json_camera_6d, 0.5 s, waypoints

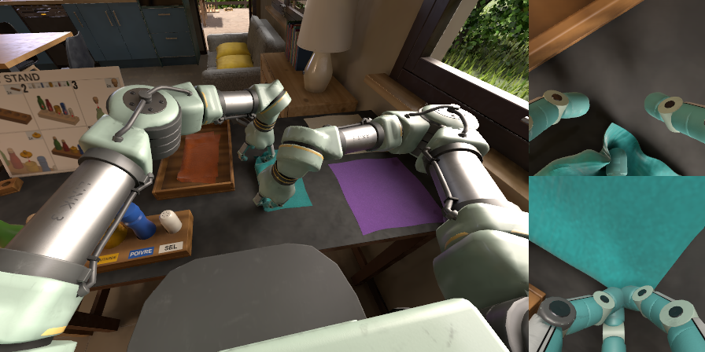R -1 69 540, -29 49 82, 10 87 -48, 0, tips 0 -1 145, 4 8 148, -9 1 150. L -39 -77 673, -24 46 86, -10 -89 45, 52, tips 0 33 147, 29 -17 146, -31 -18 145. Base. Head -10 48. Camera 478, 0 -66 -75
{"right": {"position": [-0.001, 0.069, 0.540], "rotation": [0.953, 0.053, 0.299, 0.103, 0.870, -0.482], "gripper": 0.000, "thumb": [0.000, -0.001, 0.145], "index": [0.004, 0.008, 0.148], "middle": [-0.009, 0.001, 0.150]}, "left": {"position": [-0.039, -0.077, 0.673], "rotation": [-0.966, -0.018, -0.259, -0.103, -0.888, 0.449], "gripper": 0.052, "thumb": [0.000, 0.033, 0.147], "index": [0.029, -0.017, 0.146], "middle": [-0.031, -0.018, 0.145]}, "base": [0.000, 0.000, 0.000], "head": [-0.174, 0.839]}

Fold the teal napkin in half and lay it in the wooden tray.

{"right": {"position": [-0.001, 0.069, 0.540], "rotation": [0.953, 0.053, 0.299, 0.103, 0.870, -0.482], "gripper": 0.010, "thumb": [0.000, 0.008, 0.140], "index": [-0.012, -0.007, 0.136], "middle": [0.015, -0.008, 0.136]}, "left": {"position": [-0.053, -0.076, 0.671], "rotation": [-0.969, -0.006, -0.246, -0.109, -0.886, 0.451], "gripper": 0.050, "thumb": [0.000, 0.034, 0.146], "index": [0.029, -0.017, 0.146], "middle": [-0.029, -0.016, 0.147]}, "base": [0.000, 0.000, 0.000], "head": [-0.176, 0.839]}
